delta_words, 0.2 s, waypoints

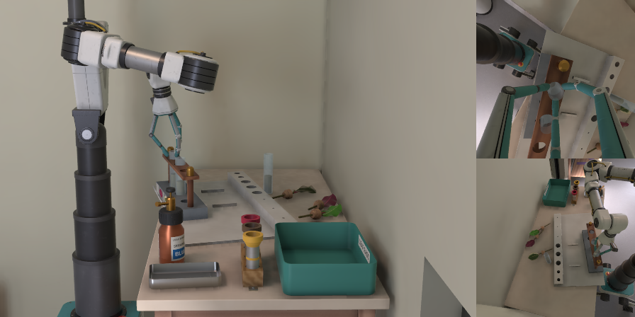R -217 539 2307, 14 98 14, 99 -15 2, 29, tips 0 -20 199, 18 11 199, -19 11 199. Base. Camera 705, 0 24 97, 100 0 0

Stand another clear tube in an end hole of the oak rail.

R down 3 tipaway 0 close 14t500508498i488493496m510495497 B500500500
